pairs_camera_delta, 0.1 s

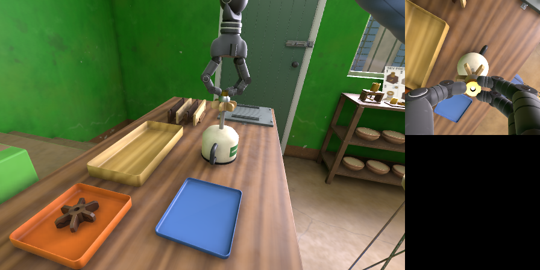R 72 -133 631, -5 90 44, 98 -3 18, 17, tips 0 -22 158, 15 17 160, -15 18 160. Camera 394, 5 -89 -45

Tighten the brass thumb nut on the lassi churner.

position x=+1 y=-1 z=-2 rotation rx=-0.5 ry=+12.7 rz=+6.0 grip=-15 thumb thumb_x=+0 thumb_y=+7 thumb_z=-4 index index_x=+0 index_y=-4 index_z=-3 middle middle_x=+0 middle_y=-7 middle_z=-3
